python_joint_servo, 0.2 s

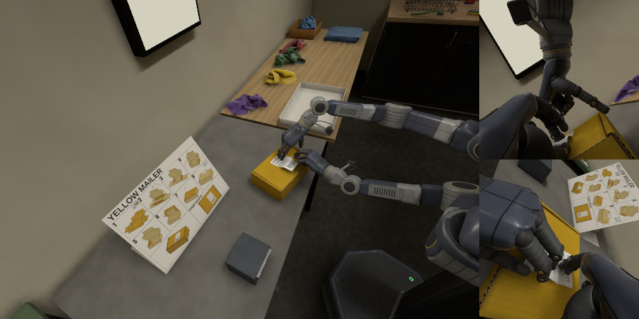R joints 13 78 -69 49 87 -66 -49, 643 -18 94, 14 -6 -99, 25 97 -2, 96, tips 15 -12 123, 24 106 124, 6 106 125, -10 40 66, -22 39 59. L joints -87 65 110 91 83 -24 -148, 586 2 99, 82 1 -57, -57 0 -82, 13, tips 14 -33 124, 23 -61 125, 6 -61 125, -10 -40 66, -21 -39 60. Torso joints 508. Base. Camera 264 634 834, 52 -46 -72, -72 -69 -8
right.servo_j([0.224, 1.361, -1.211, 0.859, 1.518, -1.155, -0.857])
right.gripper.move(0.096)
right.move_thumb(0.015, -0.012, 0.123)
right.move_index(0.024, 0.106, 0.124)
right.move_middle(0.006, 0.106, 0.125)
right.move_ring(-0.010, 0.040, 0.066)
right.move_little(-0.022, 0.039, 0.059)
left.servo_j([-1.522, 1.134, 1.926, 1.595, 1.453, -0.410, -2.588])
left.gripper.move(0.013)
left.move_thumb(0.014, -0.033, 0.124)
left.move_index(0.023, -0.061, 0.125)
left.move_middle(0.006, -0.061, 0.125)
left.move_ring(-0.010, -0.040, 0.066)
left.move_little(-0.021, -0.039, 0.060)
torso.move(0.508)
base.move(0.000, 0.000, 0.000)

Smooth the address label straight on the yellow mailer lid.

right.servo_j([0.201, 1.364, -1.229, 0.823, 1.507, -1.171, -0.857])
right.move_thumb(0.015, -0.013, 0.123)
right.move_index(0.024, 0.105, 0.124)
right.move_middle(0.006, 0.106, 0.127)
right.move_little(-0.022, 0.040, 0.059)
left.servo_j([-1.518, 1.146, 1.923, 1.576, 1.484, -0.406, -2.635])
left.gripper.move(0.016)
left.move_thumb(0.014, -0.031, 0.125)
left.move_middle(0.006, -0.060, 0.125)
